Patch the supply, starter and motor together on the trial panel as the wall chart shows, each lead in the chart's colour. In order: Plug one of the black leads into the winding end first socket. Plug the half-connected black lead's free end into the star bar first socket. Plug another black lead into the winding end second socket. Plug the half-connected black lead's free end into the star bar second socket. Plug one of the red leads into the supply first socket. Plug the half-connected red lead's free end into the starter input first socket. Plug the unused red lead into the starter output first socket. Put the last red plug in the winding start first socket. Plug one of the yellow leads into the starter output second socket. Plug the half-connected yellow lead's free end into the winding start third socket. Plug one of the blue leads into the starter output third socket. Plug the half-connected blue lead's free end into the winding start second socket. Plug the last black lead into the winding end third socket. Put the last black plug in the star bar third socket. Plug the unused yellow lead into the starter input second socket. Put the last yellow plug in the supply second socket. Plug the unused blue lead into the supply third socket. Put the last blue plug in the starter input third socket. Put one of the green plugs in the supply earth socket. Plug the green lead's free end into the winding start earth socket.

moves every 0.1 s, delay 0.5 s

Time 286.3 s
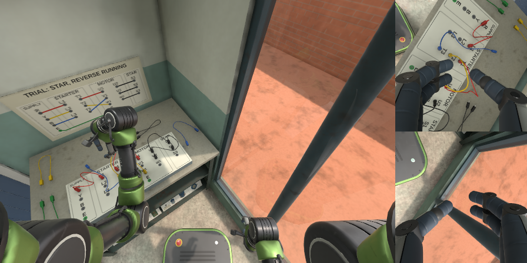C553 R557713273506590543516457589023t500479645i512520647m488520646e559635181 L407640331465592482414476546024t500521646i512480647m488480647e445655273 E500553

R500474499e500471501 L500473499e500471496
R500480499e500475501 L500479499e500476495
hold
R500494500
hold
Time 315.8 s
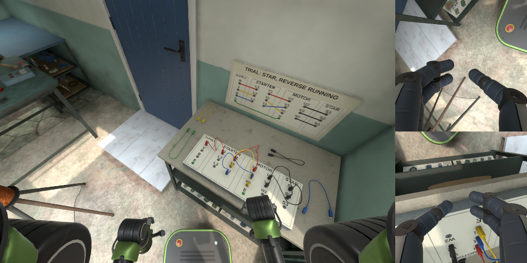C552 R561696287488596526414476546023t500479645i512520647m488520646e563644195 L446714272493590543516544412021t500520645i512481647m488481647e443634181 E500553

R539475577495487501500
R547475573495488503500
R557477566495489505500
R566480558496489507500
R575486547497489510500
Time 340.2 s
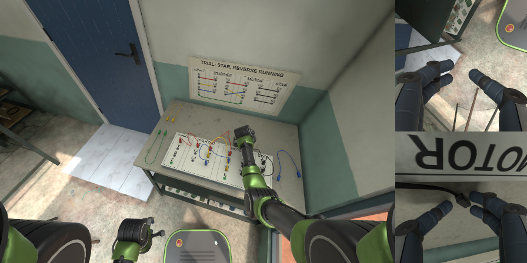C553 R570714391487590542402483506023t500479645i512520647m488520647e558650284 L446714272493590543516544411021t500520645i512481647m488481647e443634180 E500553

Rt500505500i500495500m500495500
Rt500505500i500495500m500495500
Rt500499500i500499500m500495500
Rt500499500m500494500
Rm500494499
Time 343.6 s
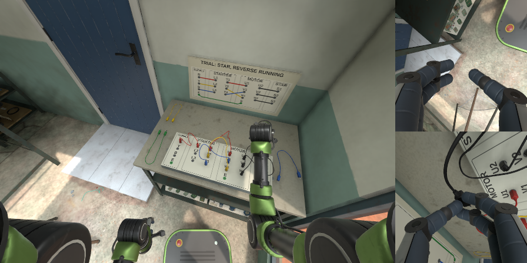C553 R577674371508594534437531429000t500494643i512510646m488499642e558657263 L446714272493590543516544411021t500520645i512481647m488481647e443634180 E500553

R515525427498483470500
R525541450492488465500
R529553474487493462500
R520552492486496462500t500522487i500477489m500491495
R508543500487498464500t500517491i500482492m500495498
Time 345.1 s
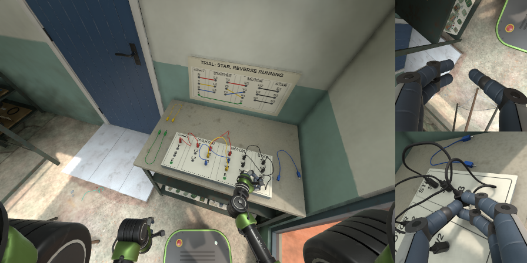C553 R578698324571559539519537409000t500493644i512509646m488499643e570650208 L446714272493590543516544411021t500520645i512481647m488481647e443634181 E500553

R509500502
hold
hold
hold
hold
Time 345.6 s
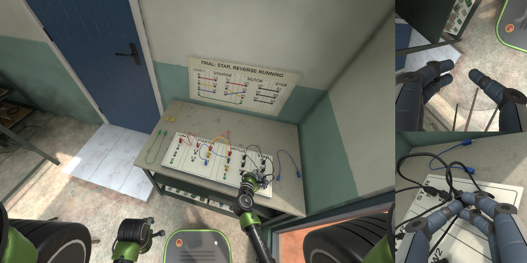C553 R584699325571559539519536409000t500493644i512509646m488499643e565650207 L446714272493590543516544411021t500520645i512481647m488481647e443634181 E500553

hold
hold
R500500501
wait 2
R497494501504501505500
R495487501508503511500
R492479503512506519500
R491475504515508525500
R489473506517511531500
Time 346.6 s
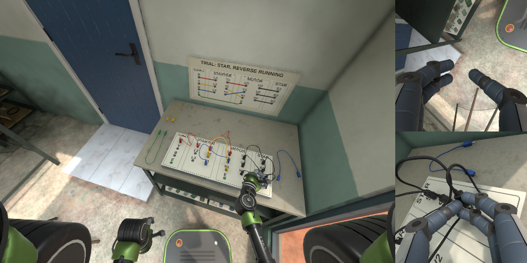C553 R586699326571559539519537409000t500493644i512509646m488499643e563650206 L446714272493590543516544411021t500520645i512481647m488481647e443634181 E500553

R486472507519512535500
R479467505519512539500
R472462504519510541500
R468460511518511542500
R468464524516512542500
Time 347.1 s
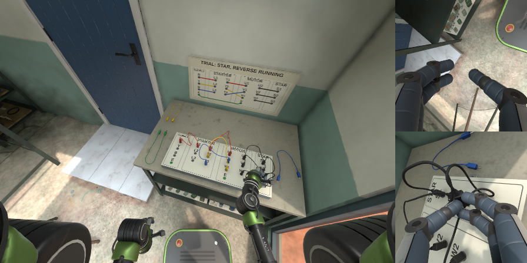C553 R583693327561567542506550414000t500493644i512509646m488499643e563649205 L446714272493590543516544411021t500520645i512481647m488481647e443634181 E500553

R475475545512516539500
R485489563507518536500
R496500576502519531500
R505506581498519527500
R513508582495519524500t500514492i500485493m500495497
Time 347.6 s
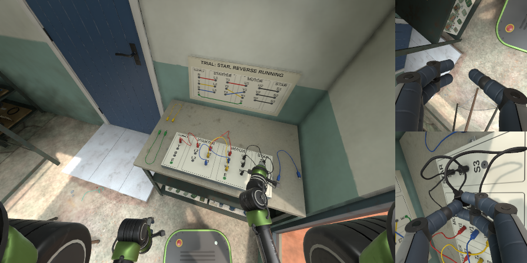C553 R574680330530579554463561430000t500493644i512509646m488499643e563648202 L446714272493590543516544412021t500520645i512481647m488481647e443634181 E500553

R519507582493518522500t500517490i500482492m500493496
R523507581490518522500t500520487i500480490m500490494
R525507579488519522500t500523485i500478488m500489493
R523515574484521525500t500526483i500475487m500487492
R516525564481523526500t500527482i500474486m500487492
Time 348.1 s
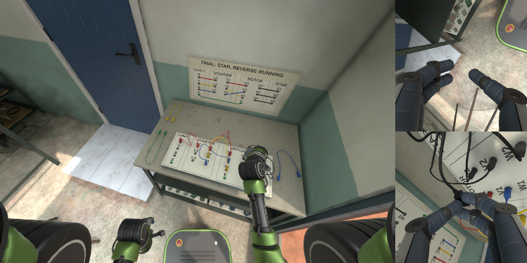C553 R569678354507583555425541448000t500493644i512509646m488499643e558657226 L446714272493590543516544411021t500520645i512481647m488481647e443634181 E500553

R500541542482523524500
R483553520485523520500t500526482
R473558502492522514500
R471554495499521508500
R478542495505519503500
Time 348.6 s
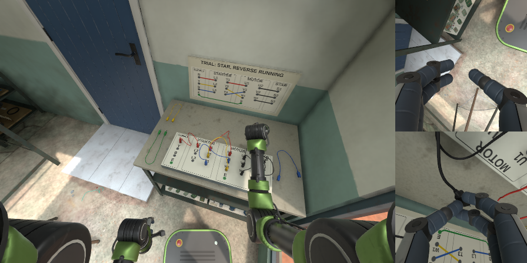C553 R577683384492590542406508466000t500494643i512510646m488497641e558656267 L446714272493590543516544411021t500520645i512481647m488481647e443634180 E500553

R485530497508515500500t500524484i500475487m500489494
R493518499507510499500t500519488i500480490m500494496
Rt500514492i500484493m500498499
Rt500511495i500487495m500501500
Rm500499500
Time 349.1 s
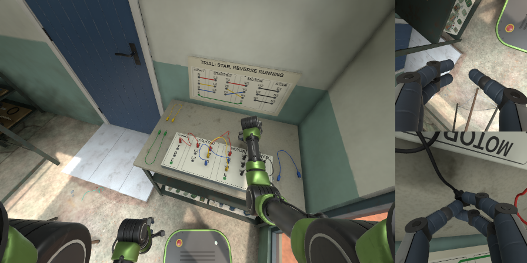C553 R571702391482593533402482495000t500494643i512510646m488497641e559649286 L446714272493590543516544411021t500520645i512481647m488481647e443634180 E500553

hold
hold
hold
hold
R500498499
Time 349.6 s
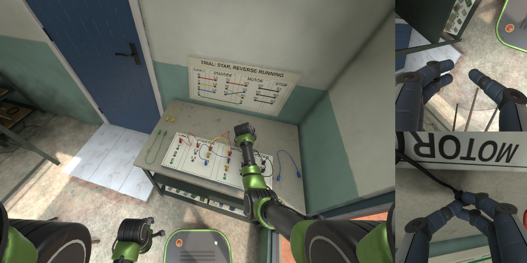C553 R568709391487590541402483505000t500493644i512509646m488499642e557650283 L446714272493590543516544411021t500520645i512481647m488481647e443634180 E500553

R500498498
hold
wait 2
R500503499
R500507499
R500511499
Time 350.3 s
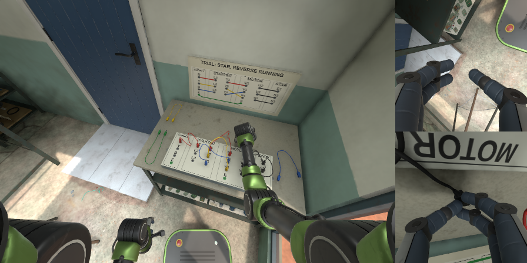C553 R568708391487590541402483505000t500493644i512509646m488499643e557650283 L446714272493590543516544411021t500520645i512481647m488481647e443634180 E500553

R500511499
R500510499
R500508499
R500506500
hold
R500502499
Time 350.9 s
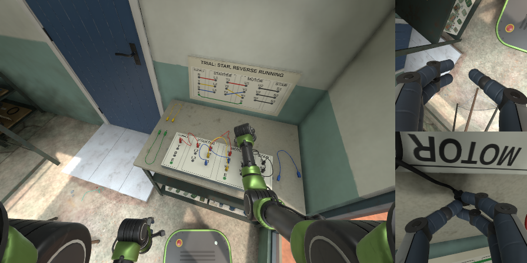C553 R568710391487590541402483505000t500493644i512509646m488499643e557650283 L446714272493590543516544411021t500520645i512481647m488481647e443634180 E500553

hold
hold
hold
Rt500511494m500498499
Rt500507496i500492496m500502500
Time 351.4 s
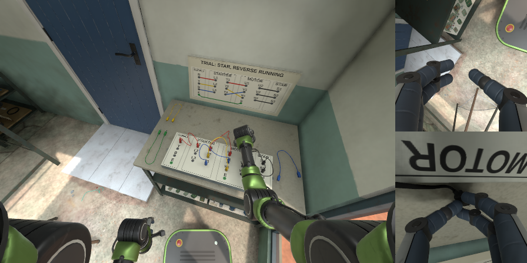C553 R568714391487590541402483505000t500493644i512509646m488499643e557650283 L446714272493590543516544411021t500520645i512481647m488481647e443634180 E500553

Rt500496500i500501499m500511503
Rt500487501i500509500m500519503
Rt500486502i500512501m500519504
Rt500488502
Rt500495501i500505501
hold
